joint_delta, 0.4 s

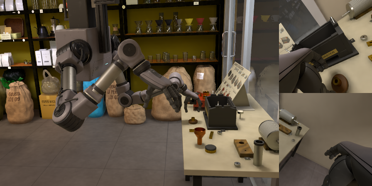R joints 26 51 125 51 -102 27, 490 -411 348, 0 0 -100, 100 1 0, 96, tips 15 -12 123, 26 105 124, 5 106 125, -16 106 122, -40 102 103. L joints 10 0 104 -13 -80 21, 519 309 83, 0 0 -100, -92 -39 0, 58, tips 15 -10 124, 24 -83 126, 5 -83 125, -11 -40 66, -27 -38 59. Torso joints 478. Base. Camera 696 -1316 662, -29 92 -27, 96 29 -5

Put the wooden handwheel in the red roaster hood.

R500501499501501500500t500500500i500500500r500500500 L509480482466508514481t500495500i500508500m500507500r500500499l500501500 B500500500
